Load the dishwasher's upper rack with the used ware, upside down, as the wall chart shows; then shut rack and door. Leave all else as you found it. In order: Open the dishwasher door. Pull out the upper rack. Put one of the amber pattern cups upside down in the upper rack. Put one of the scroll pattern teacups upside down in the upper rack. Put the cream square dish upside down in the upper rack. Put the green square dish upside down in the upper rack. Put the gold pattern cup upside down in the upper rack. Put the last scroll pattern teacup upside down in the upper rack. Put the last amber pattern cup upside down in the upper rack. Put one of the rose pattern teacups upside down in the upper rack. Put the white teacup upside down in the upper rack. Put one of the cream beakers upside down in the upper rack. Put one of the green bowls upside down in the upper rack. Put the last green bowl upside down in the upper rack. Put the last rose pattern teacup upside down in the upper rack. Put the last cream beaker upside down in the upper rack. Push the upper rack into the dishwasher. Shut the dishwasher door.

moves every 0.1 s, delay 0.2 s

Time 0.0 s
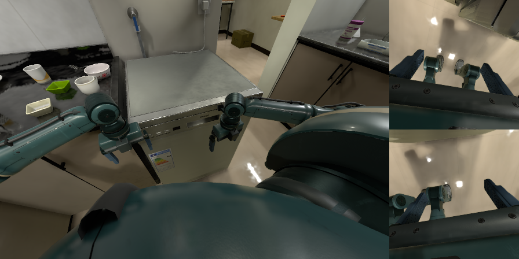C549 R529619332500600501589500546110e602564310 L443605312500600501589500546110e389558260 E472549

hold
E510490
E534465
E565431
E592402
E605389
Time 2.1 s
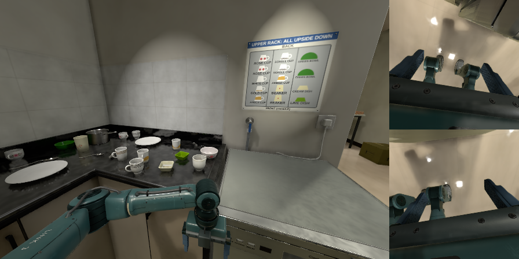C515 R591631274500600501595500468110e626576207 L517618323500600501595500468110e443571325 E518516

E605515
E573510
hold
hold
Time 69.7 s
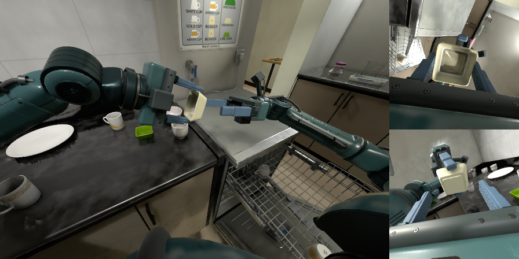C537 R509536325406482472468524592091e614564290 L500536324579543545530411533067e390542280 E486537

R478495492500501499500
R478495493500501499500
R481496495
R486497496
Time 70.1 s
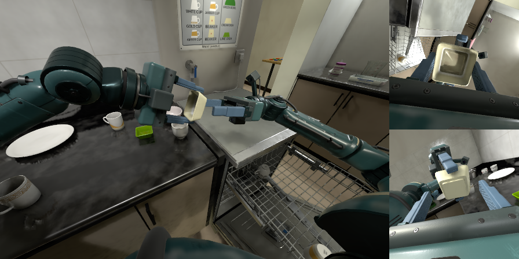C537 R502535323405483473469524592091e611565293 L500536324578543545530411534067e391542280 E486537

R493499498
hold
R500500500
R500500500500500500497
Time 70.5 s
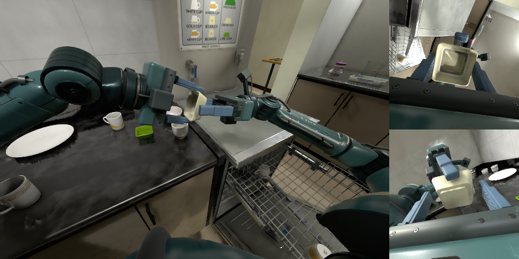C537 R497534321405483473470524592091e609565295 L500536324579543545530411533067e390542280 E486537

hold
R500500500500500500497
hold
R500500500500500500497
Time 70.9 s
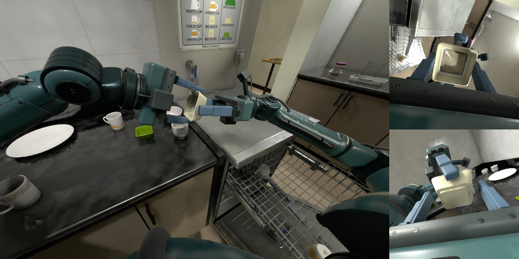C537 R497534321405483473470524592085e609565295 L500536324579543545530411533067e390542280 E486537

hold
R500500500500500500497
hold
R500500500500500500497
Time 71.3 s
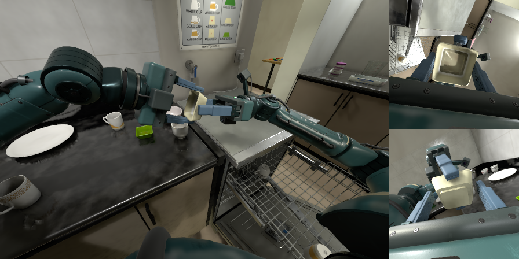C537 R497534321405483473470524592079e609565295 L500536324579543545530411534067e390542280 E486537

hold
R500500500500500500497
hold
R500500500500500500497
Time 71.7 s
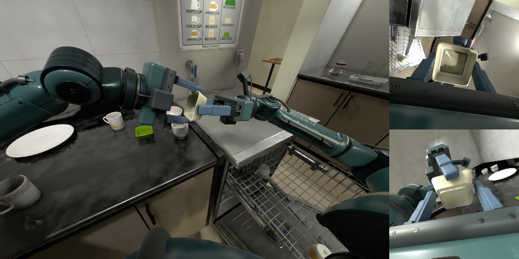C537 R497534321405483473470524592073e609565295 L500536324579543545530411533067e390542280 E486537

hold
R500499500500500500497
hold
R500500500500500500497
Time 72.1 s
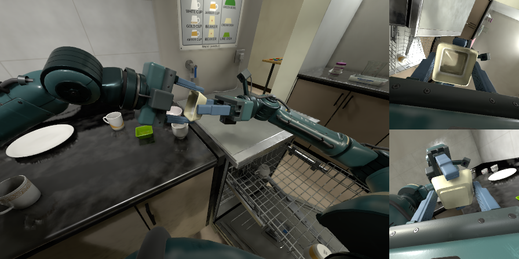C537 R497534321405483473470524592067e609565295 L500536323579543545530411533067e390542280 E486537

hold
R500500500500500500497
hold
R500500500500500500497
hold
hold
L500500500500500500520
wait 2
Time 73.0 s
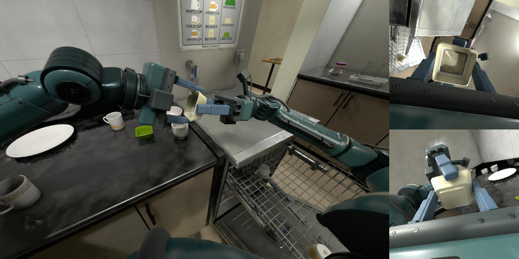C537 R497534321405483473470524592066e609565295 L500536324579543545530411533067e390542280 E486537

hold
hold
hold
R507502501 L497498498
R517506503 L492496495
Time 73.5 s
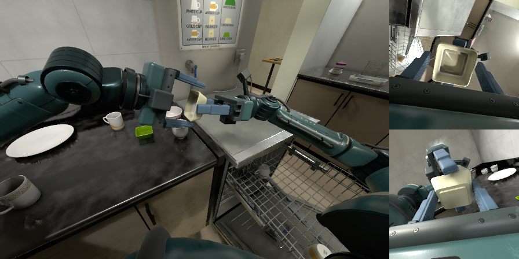C537 R497534321405483473470524592066e609565295 L500536324579543545530411533087e390542280 E486537

R530511504501500499500 L486492492e488495489
R542513502502499496500 L481490489e485493485
R550514499504498492500 L477491491499500503504
R552515496507497488500 L473497497499501507500
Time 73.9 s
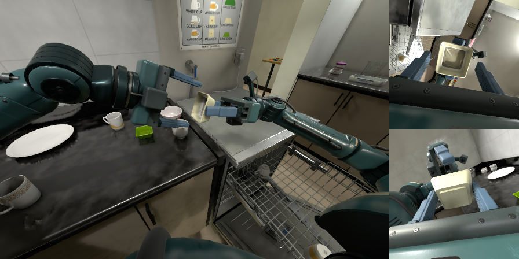C537 R506537322405485473470524592066e616562288 L496533321579543545530410533087e386540276 E486537

R553516495508497485500 L473504504498502510500
R552516494508496483500 L475508510498502511500
R552518494509496483500 L479511513498501512500
R552519495509496483500 L480513514498501513500
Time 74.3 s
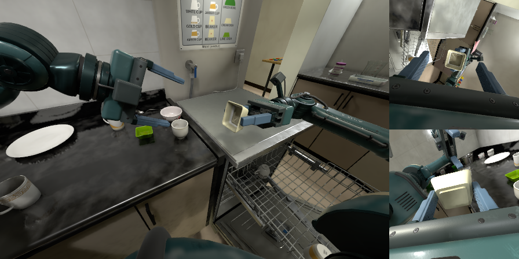C537 R528544321405505470471521594066e625547275 L485533321574552543540415534091e382539271 E486537

R553520496509496483500 L482514515497501513500
R553522496509495483500 L482514516498501513500
R552524496509495483500 L483515516498502512500
R552525497509496483500e502486485 L483515516498502512500
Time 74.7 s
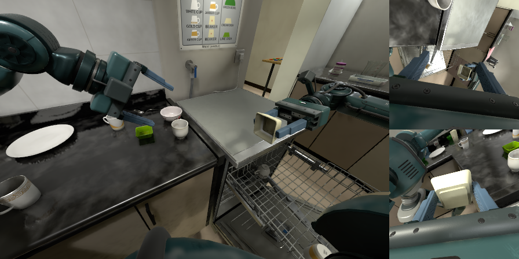C537 R550552319411532468471515594066e627536266 L476538327564566540555425536091e383536273 E486537

R551525498509496483500e501488487 L483515516498501512500
R551526499509496483500 L484514516498501513500
R551528500509496483500 L484515516498501513500
R550529501509496483500 L484514516498501512500
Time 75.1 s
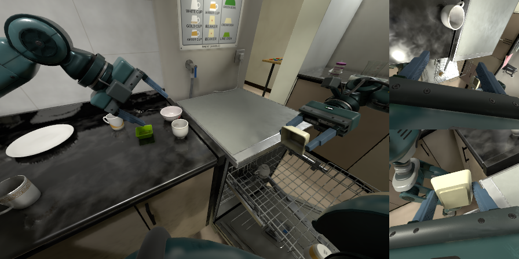C537 R572562318423556469469510594066e628529261 L469544334552577536568437537091e386534275 E486537

R550530501508496483500 L484515517498501512500
R549530502508497483500 L484515516498501512500
R548532503509497483500 L485515516498501513500e509492507
R547532503509496483500 L485515516498501513500
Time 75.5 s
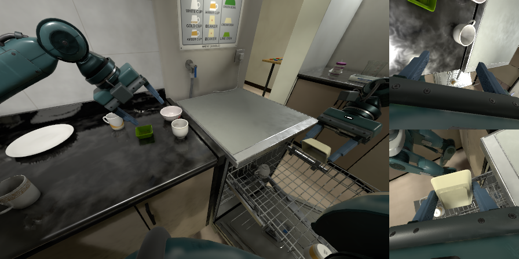C537 R593575318441576473466506594066e627525258 L462551341538587533579451537091e390532279 E486537

R547533503509496483500 L485515517498501512500
R546534504509496483500 L485516517498501512500
R544535505509496483500 L485515516498502512500
R544536506509497483500e500501499 L485516516498502513500
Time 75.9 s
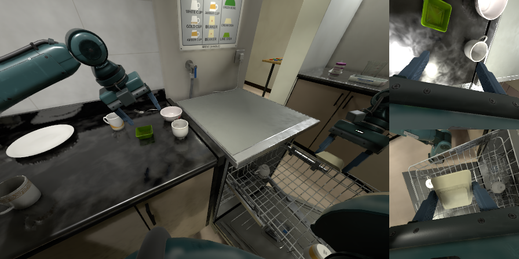C537 R613589320463591482462503592066e627522256 L456558348522593529587468537091e394531282 E486537

R542537506509497483500e501504500 L486516516498501513500
R540538506509497483500 L487516515498501512500
R539539507509496483500 L487516515499501511500
R538541507509496484500 L487518515499501511500
